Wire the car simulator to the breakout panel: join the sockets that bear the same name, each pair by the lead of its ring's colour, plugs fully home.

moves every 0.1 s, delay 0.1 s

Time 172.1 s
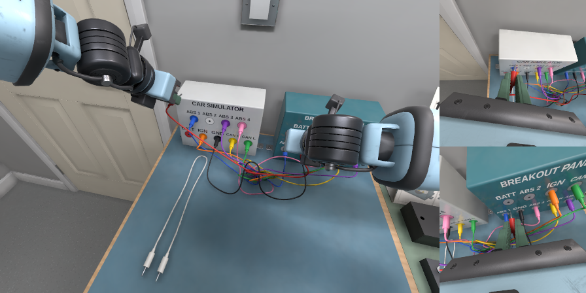C546 R547599340514575565598500478011e611552276 L467577357526575560592500461012e410493275 E500546

R500500504 L501544501500487500500e492541526
R500500503 L500552502501491499500e484553527
L500554502501496499500e482561524
L499552501e480564518
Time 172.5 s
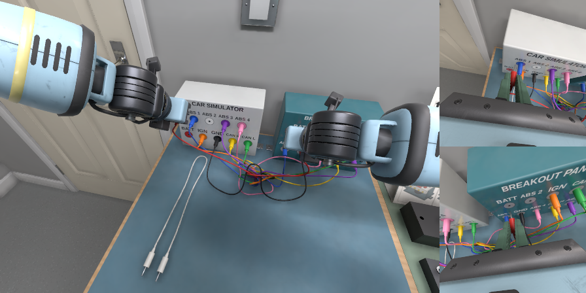C546 R547599342514575565598500478011e611552277 L468593358515575564597500477012e408508285 E500546

Re500499500 L500548501e484561512
L500538504e493547508
L500526505500500500500e500528505
L501513505
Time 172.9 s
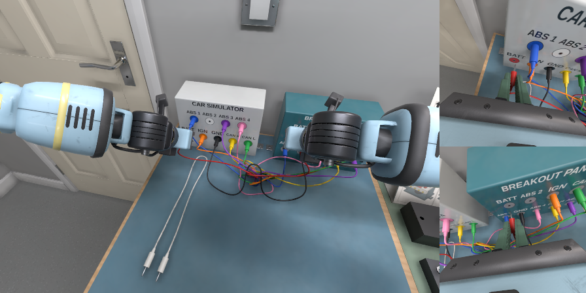C546 R547599342514575565598500478011e611552276 L468614358515575565598500478012e402533291 E500546

L502505503
L501500502
hold
R500500501
